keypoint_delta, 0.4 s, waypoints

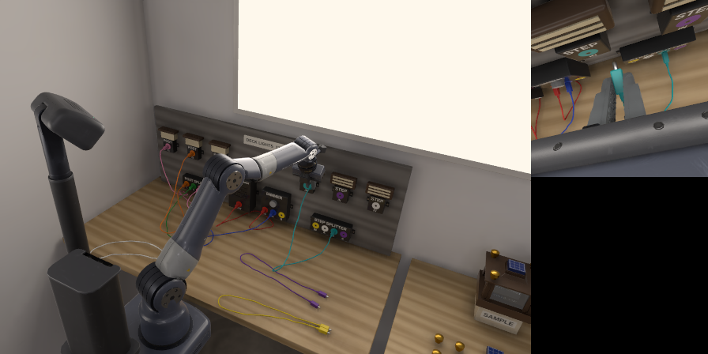R 206 762 1307, 22 88 42, 89 0 -46, 12. Base. Camera 1037, 2 49 87, 100 -4 0

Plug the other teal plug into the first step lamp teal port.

R500500500510500494489500505 B500500500
